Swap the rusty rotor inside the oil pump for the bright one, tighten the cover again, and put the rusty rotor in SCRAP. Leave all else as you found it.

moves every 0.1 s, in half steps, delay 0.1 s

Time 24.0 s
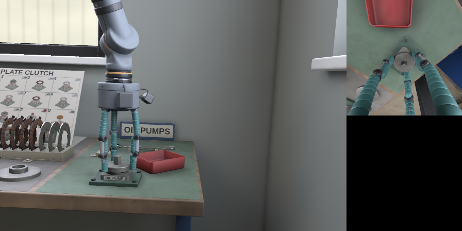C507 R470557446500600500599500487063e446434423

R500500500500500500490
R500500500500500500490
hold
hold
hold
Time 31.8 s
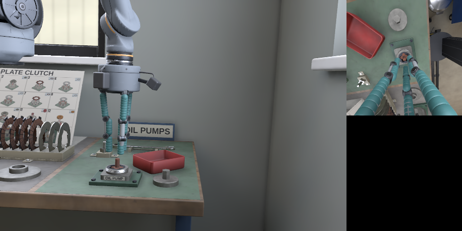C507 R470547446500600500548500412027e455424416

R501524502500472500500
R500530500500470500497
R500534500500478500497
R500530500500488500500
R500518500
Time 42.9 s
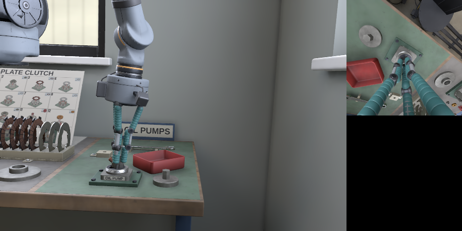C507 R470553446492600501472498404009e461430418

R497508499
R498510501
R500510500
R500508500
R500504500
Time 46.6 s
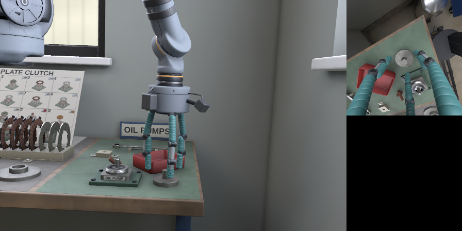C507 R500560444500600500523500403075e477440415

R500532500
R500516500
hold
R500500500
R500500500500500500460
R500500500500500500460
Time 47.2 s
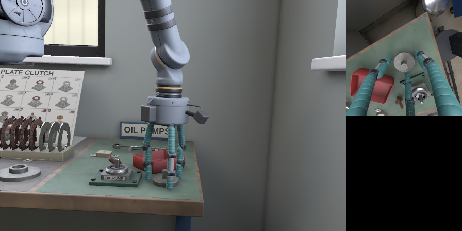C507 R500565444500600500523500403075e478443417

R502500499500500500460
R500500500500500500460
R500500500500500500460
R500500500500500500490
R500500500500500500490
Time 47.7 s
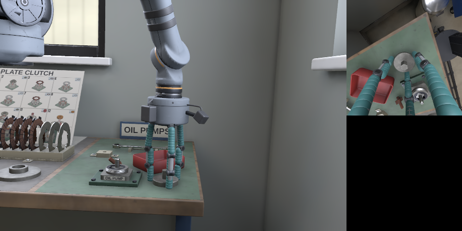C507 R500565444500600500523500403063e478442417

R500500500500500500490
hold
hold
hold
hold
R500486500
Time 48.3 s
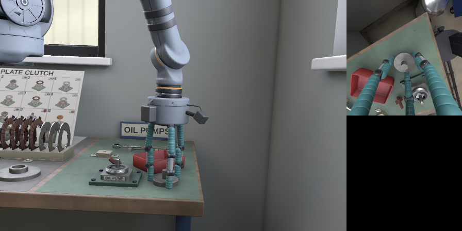C507 R500565444500600500523500403062e478442417

R500468500
R496444500
R487428501
R462430503
R433446505
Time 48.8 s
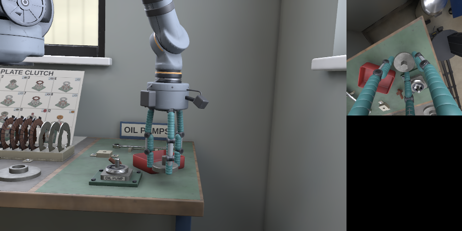C507 R498552444501600501523500403062e472432412

R411470506
R403490507
R409502506
R424506505
R449518502
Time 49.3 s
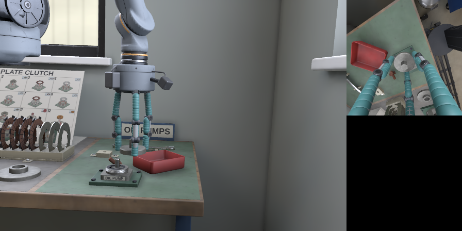C507 R475547446501600500523500403062e457425414

R472530501
R489536500
R498532501
R500522500
R500512500
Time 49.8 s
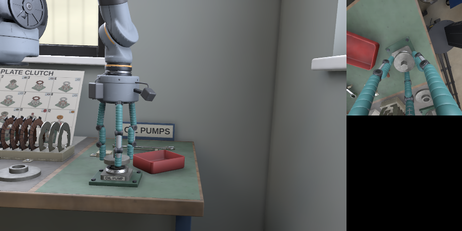C507 R469554446500600500523500403062e457429420

hold
hold
hold
R502498499500498500500
hold
R503502501
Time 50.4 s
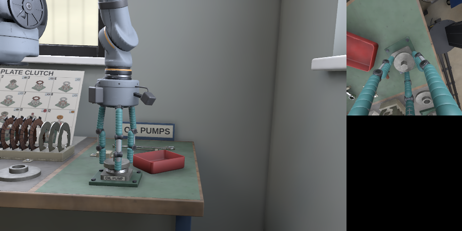C507 R469555446500600500524500403062e457430420

R503504501
R502504499
R500506500
R500508500
R500508500
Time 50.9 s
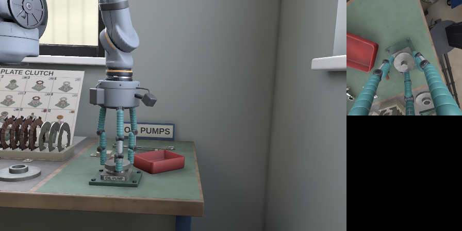C507 R470556446500600500524500403062e458430420

hold
hold
R500504500499488498500
R500502500499474498500
R499502498500468500500
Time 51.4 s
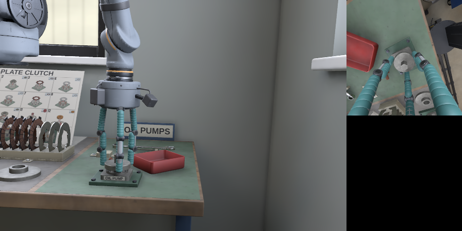C507 R470556446500600500527500404062e458430420

R501502502500468500500
R500502500500474500500
R500504500500482500500
hold
hold
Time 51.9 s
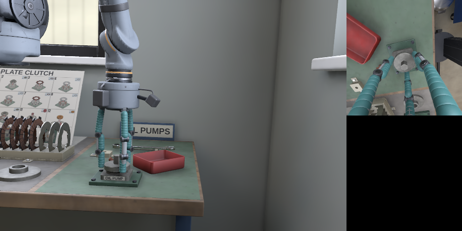C507 R469557446500600500548500412062e458431420

hold
R502502499500514500500
R502502499500542500500
R500502500500578500500
R500502500500602500500
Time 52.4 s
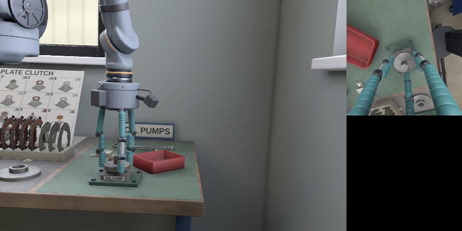C507 R469557446500600500520500402062e458431421

R500502500500612500500
R500502500500614500500
R500502500500614500500
R500502500500612500500
R500502500500612500500
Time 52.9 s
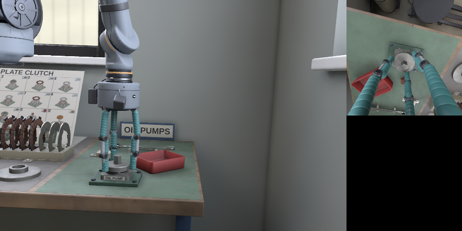C507 R469557446500600500425500434062e457430422

R500502500500612500500
R500502500500612500500
R500502500498612501500
R500502500498612501500
R500502500498612501500
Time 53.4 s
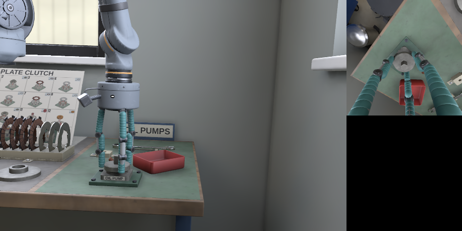C507 R469557446500600501405500531062e455430423

R500502500498614501500
R500502500498614501500
R500502500498612501500
R500502500498612501500
R500502500499612503500
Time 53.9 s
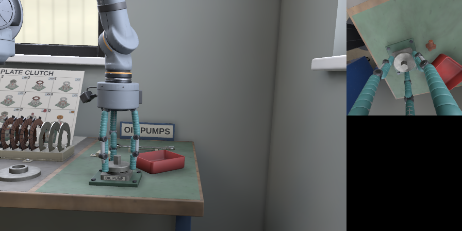C507 R469557446501600501469500595062e454430424

R500502500499612503500
R500502500499612503500
R500502500501614502500
R500502500501614502500
R500502500501612502500
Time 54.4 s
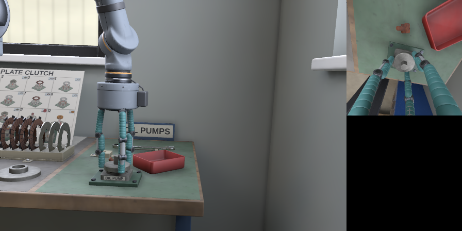C507 R469557446501600500575499566062e451431424

R500502500501612502500
R500502500501610502500
R500502500501588502500
R500502500501564502510
R500502500501536502509
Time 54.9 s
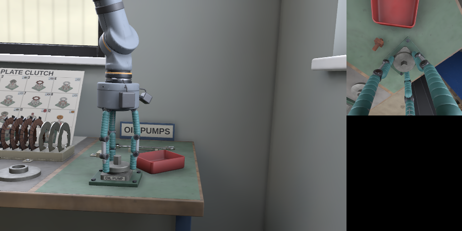C507 R469557446501600500600499491062e449432424

hold
hold
R500500500500494500500
R500500500500476500500
R500500500500452500500
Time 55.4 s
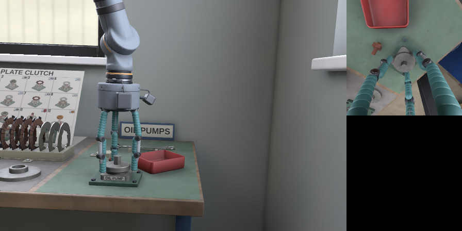C507 R469557446500600500599500488071e449433424

R501502502500422500500
R501502502502400499500
R500500500502390499500
R499500498500388500500
R500500500500388500500
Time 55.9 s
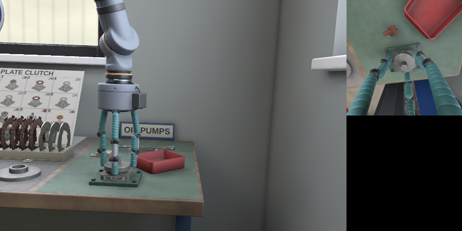C507 R470558446500600500572500569071e451432424

R500500500500388500500
R500500500500388500500
R500500500501388502500
R500500500501388502500
R500502500500388500500
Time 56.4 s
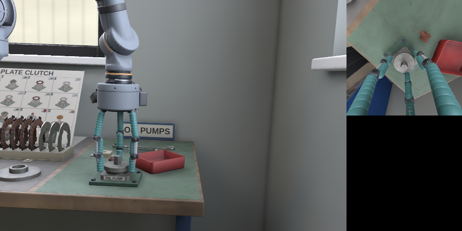C507 R469558446500600500486500599071e453431425

R500502500500388500500
R500500500500388500500
R502500499500388500500
R500500500501388502500
R500500500501388502500
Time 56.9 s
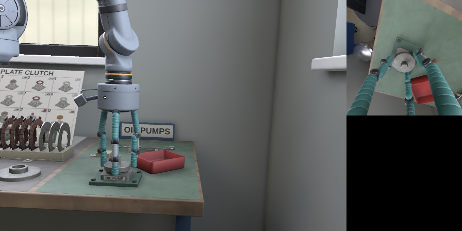C507 R470558446500600500404500527071e455431424

R500500500500388500500
R500502500500388500500
R500502500500388500500
R500500500500388500500
R500500500500388500500
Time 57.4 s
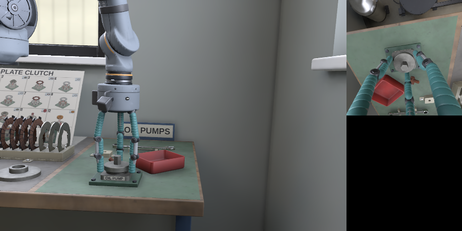C507 R470558446500600500428500430071e457431423

R500500500500388500500
R500500500500388500500
R500500500500388500500
R500500500500392500500
R500500500501412502500
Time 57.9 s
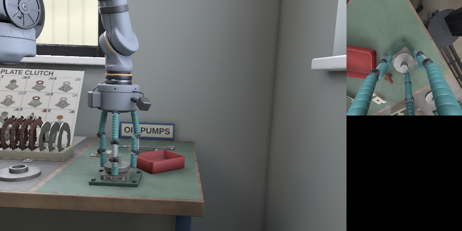C507 R469558446500600500514500401071e458431422

R500500500501436502500
R500502500500466500500
hold
hold
R500498500500500500460
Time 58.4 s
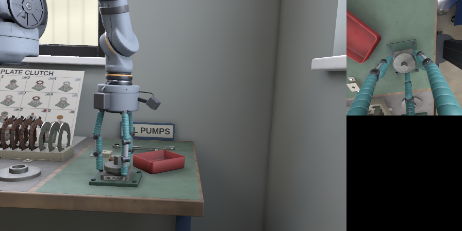C507 R469558446500600500551500414072e458432421

R502498499500500500460
R500500500500500500460
R500500500500502500460
R501502502500500500460
R500502500500500500460
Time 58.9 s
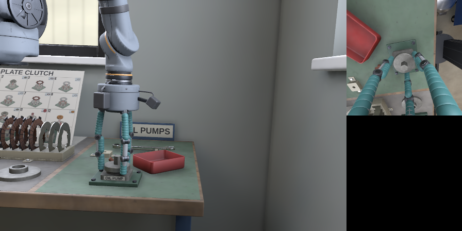C507 R469558446500600500551500414063e458432421

hold
hold
hold
hold
R500502500500524500500
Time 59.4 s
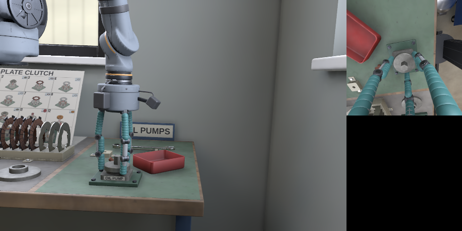C507 R469558446500600500551500414062e458432421

R500502500500550500500
R500502500500580500500
R500502500500602500500
R500502500500610500500
R500502500500612500500
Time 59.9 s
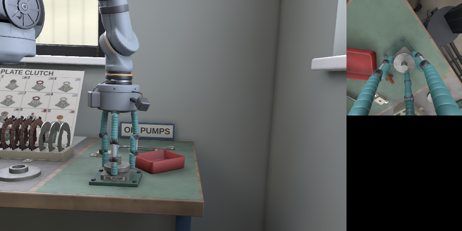C507 R469558446500600500489500401062e458431422

R501502502500612500500
R501502502500612500500
R501502502500612500500
R500502500500614500500
R500502500498614501500
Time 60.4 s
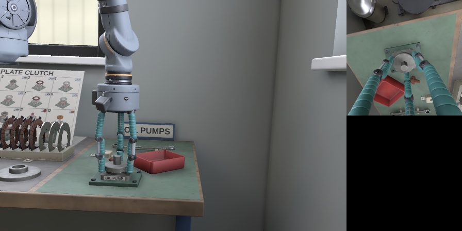C507 R469558446500600501405500470062e456431424

R500502500498612501500
R500502500498612501500
R500502500498612501500
R500502500498612501500
R500502500498614501500
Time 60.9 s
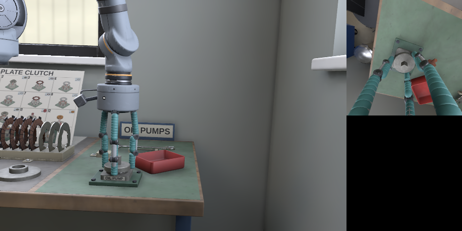C507 R469558446500600500419500559062e455431425

R500502500498614501500
R500502500500612500500e505502502
R500502500501612502500
R500502500501612502500
R500502500501612502500
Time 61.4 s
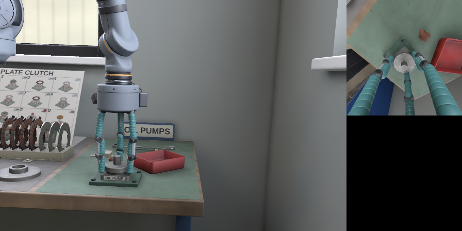C507 R469558446501600500521500598062e454431425

R500502500501612502500
R500502500501614502500
R500502500501614502500
R500502500501612502500
R500502500501608502500
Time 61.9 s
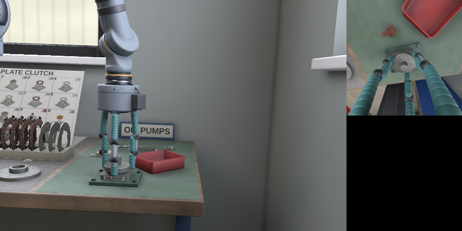C507 R470558446500600500595500531062e451432425

R500502500501590502500
R500502500500566500510
R500502500500536500509
hold
hold
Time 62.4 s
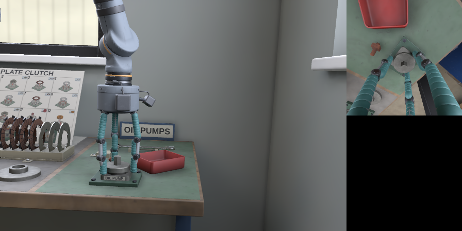C507 R470559446500600500598500480071e450433425

R500498500501494502500
R500500500500476500500
R500500500500452500500
R500500500500424500500
R500500500500404500500
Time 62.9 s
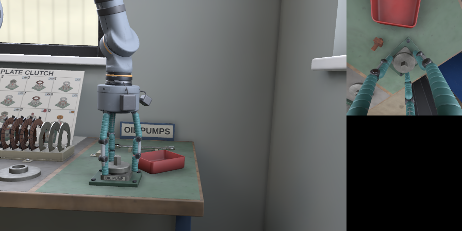C507 R470558446500600500600500505071e451433425

R500500500500396500500
R500500500501394502500
R500500500501392502500
R500500500501392502500
R500500500502394499500
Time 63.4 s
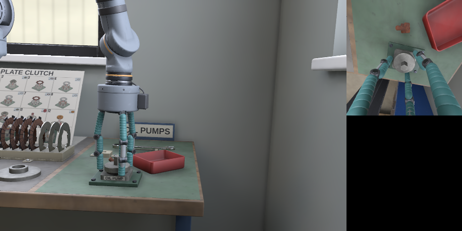C507 R469558446500600500542500591071e453432425

R500500500502394499500
R500500500500394500500
R501500502500394500500
R500500500501394502500
R500500500501392502500
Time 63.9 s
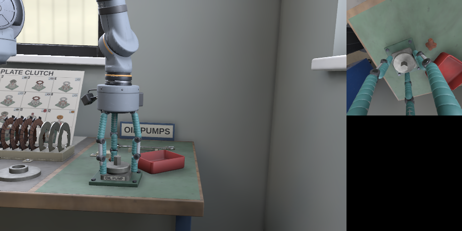C507 R469558446500600500456500590071e454431425

R502500499500392500500
R500500500500394500500
R500500500500394500500
R500500500500394500500
R500500500500394500500
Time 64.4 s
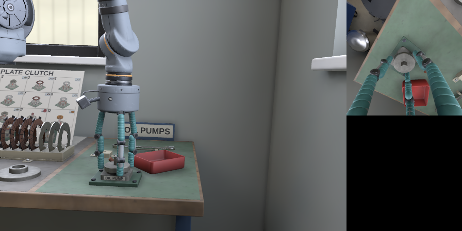C507 R470558446500600500400500502071e457431424

R500500500500394500500
R500500500500394500500
R500500500500394500500
R500500500500392500500
R500500500500392500500
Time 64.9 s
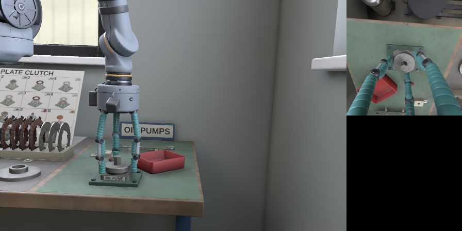C507 R469558446500600500444500417071e458431423

R500500500500394500500
R500500500501398502500
R500500500501414502500
R502500499500436500500
R500500500500466500500
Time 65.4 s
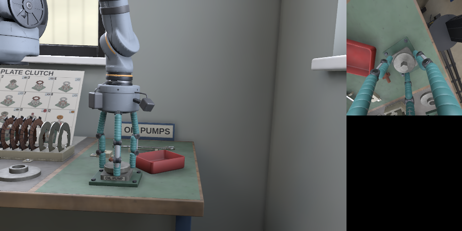C507 R469558446500600500520501402071e459432421

hold
hold
R500500500500500500460
R500500500500500500460
R500500500500500500460
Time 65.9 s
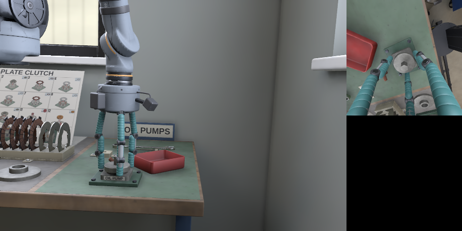C507 R469558446500600500530500404064e459432421

R500500500500500500460
R500500500500500500490
R500500500500500500490
R500500500500500500490
hold
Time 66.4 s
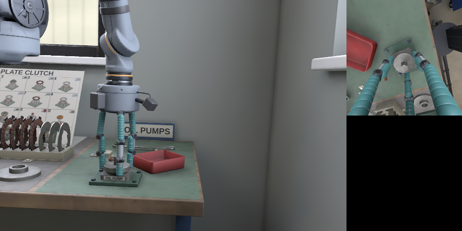C507 R469558446500600500529500404062e459432421

hold
hold
R500500500500524500500
R500500500500550500500
R500500500500578500500
